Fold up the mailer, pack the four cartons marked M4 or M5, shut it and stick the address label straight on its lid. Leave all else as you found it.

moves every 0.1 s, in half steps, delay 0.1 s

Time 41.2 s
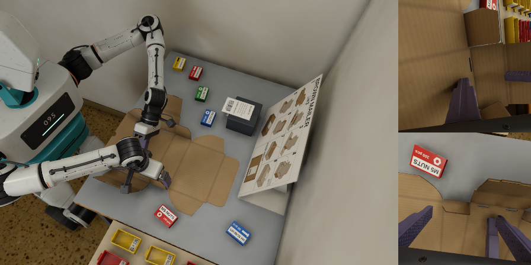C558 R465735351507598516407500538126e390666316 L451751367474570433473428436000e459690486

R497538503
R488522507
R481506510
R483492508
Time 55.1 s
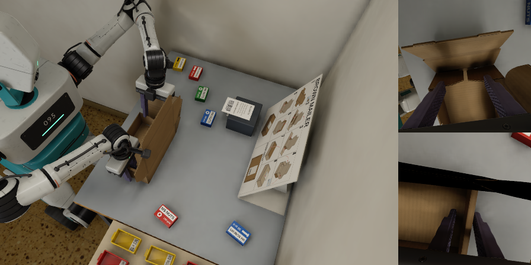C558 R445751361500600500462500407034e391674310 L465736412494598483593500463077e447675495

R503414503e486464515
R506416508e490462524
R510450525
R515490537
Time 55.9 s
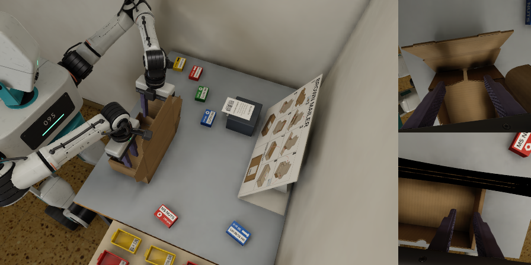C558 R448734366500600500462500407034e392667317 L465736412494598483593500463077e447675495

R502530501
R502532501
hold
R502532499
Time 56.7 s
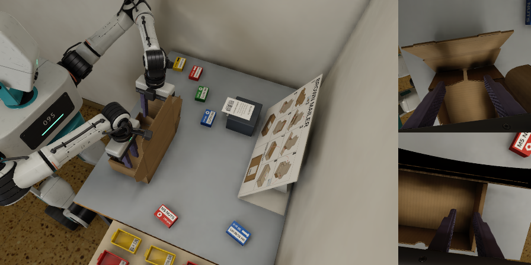C558 R448735366500600498462499408034e392668318 L465736412494598483593499463076e447675495

L487444519493520494500e486514529
L478438536485538488500e480538555
L478446546479550484500
L482450545480558482500
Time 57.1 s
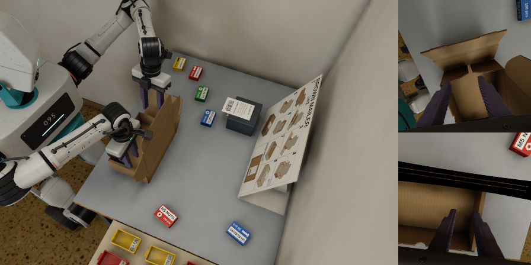C558 R448735366500600498462499408034e392668318 L462726417495598479586493449042e444678501

L493456550480560482500
L508464556477560484500
L532484560477560484500
L552502561478560482500
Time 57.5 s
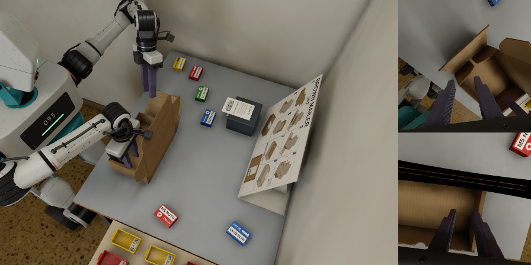C558 R448735367500600499462499408034e392668318 L460716428496593464554472421037e438691512

L561514559480560482500
L560520555480560482500
L554538539478560482500
L545558524478558482500
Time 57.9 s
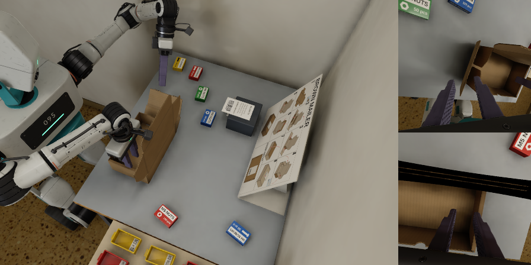C558 R448735367500600499462499408034e392668318 L472717442489587451509452413037e434701517

L533568509483550485500
L521566497488536489500
L510542494494520492500
hold
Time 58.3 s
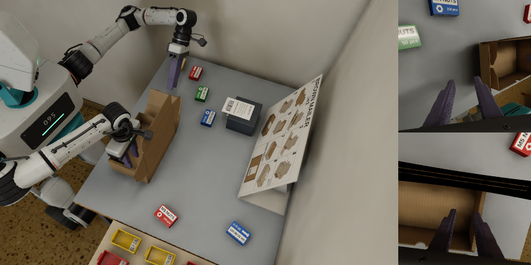C558 R448735367500600499462499408034e392668318 L479732445478581446471441425037e434704517

L502502499
hold
hold
hold
L503502497
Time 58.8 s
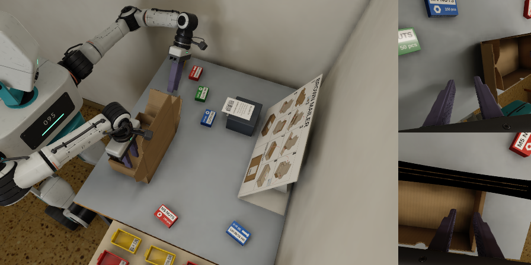C558 R448735367500600499462499408034e392668318 L479732445478581446469441425037e434704517

hold
hold
hold
L493502471502500499506
L482502444505500497500
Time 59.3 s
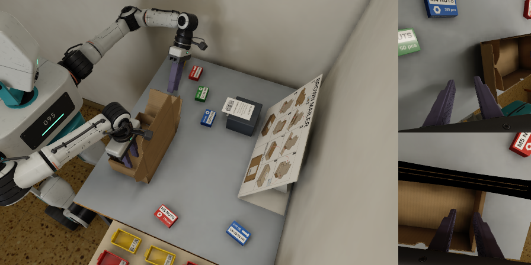C558 R448735367500600499462499408034e392668318 L480732444478581446469441425037e434704517

L475502436507500498500
L475504436507500498500
L475504436507500498500e517468482
L475502436507500498500
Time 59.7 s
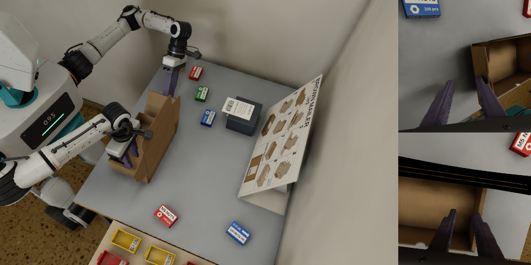C558 R448735367500600498462499408034e392668318 L474733431480584450468446422043e437700514

L480500443507500498500
L482502450507500498500
L484506457507500498500
L487512463509500498500
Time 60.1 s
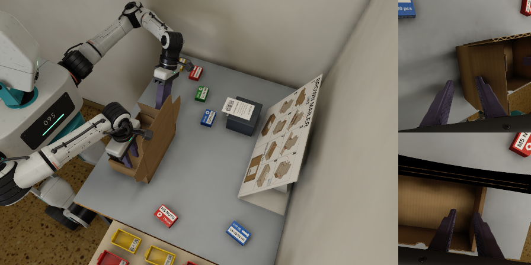C558 R448735367500600498462499408034e392668318 L469733418482587455467451419043e442693509

L492518475516500496500
L496524482521500491500
L497530487528500489500
L498536491532500488500e521452450
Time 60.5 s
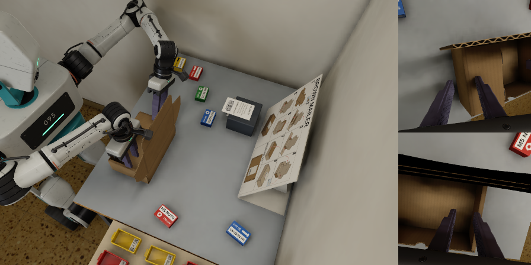C558 R448735367500600498462498408034e392668318 L467735413486593465465463414043e446687504

L501540496535500486500e520450445
L504542501535500486500
L503542505530500489500
L503538505523500492500
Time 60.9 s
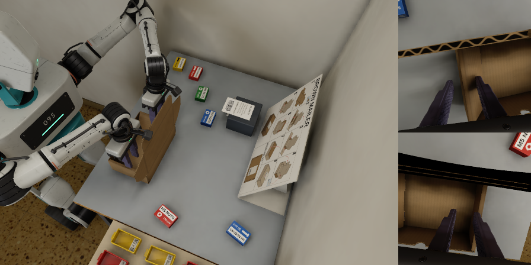C558 R448735366500600499462499408034e392668318 L467743412496599489463488408044e450676492

L505524505514500495500
hold
L504504501
L504502501502500501463
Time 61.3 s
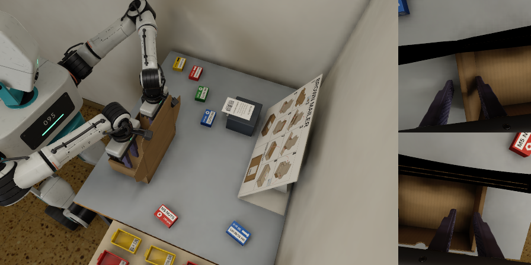C558 R448735367500600499462499408034e392668318 L467747412500600499462499407044e452674486

hold
hold
hold
L506504508502500499500
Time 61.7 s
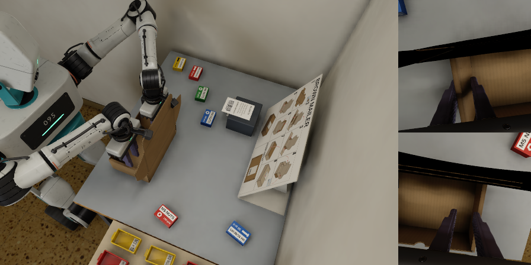C558 R448735367501600499462500408032e392668318 L466747411499600499462499407023e453674485

hold
hold
L502516501
L501526498
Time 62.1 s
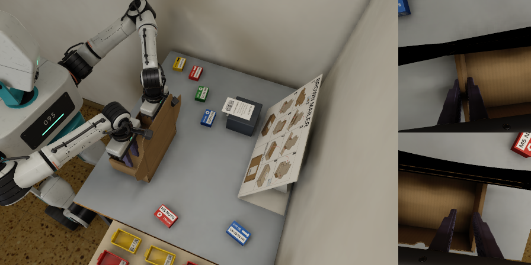C558 R448735367501600499462500408033e392668318 L467747412500600499462499407011e452674486

L501536498
L501542498
L501538498
L501528498499500502496
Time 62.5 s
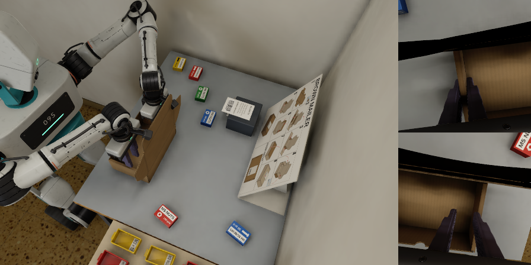C558 R448735367501600499462500408033e392668317 L467751412501600500462500407009e453675486

L501512498
L501500498499502502524
L501496498
hold
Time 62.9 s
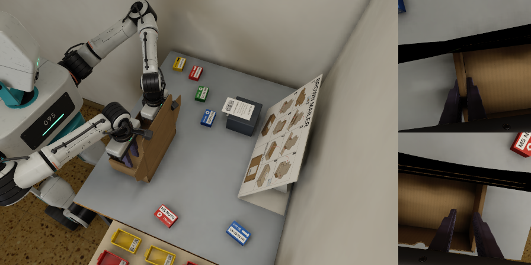C558 R448735367500600499462499408033e392668318 L467752412501600500462500407009e453676486

hold
hold
hold
L501496498
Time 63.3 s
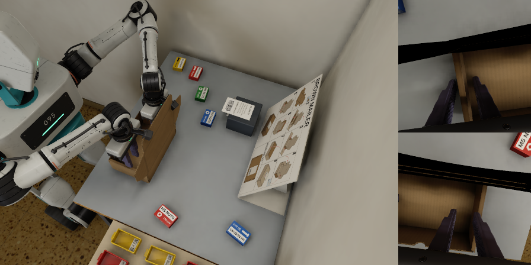C558 R448735367500600499462499408033e392668318 L467751412500600500462500408033e453676486

L502464499e490482497
L502430499e484470498
L499414496e485470496
L498418491e487470488
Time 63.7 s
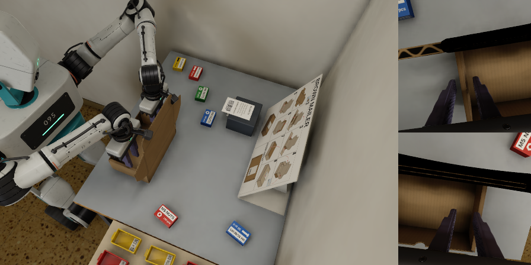C558 R448735367500600499462499408033e392668318 L467740412500600499462500408033e451672486

L492450475
L487490463
L491516473
L499528489
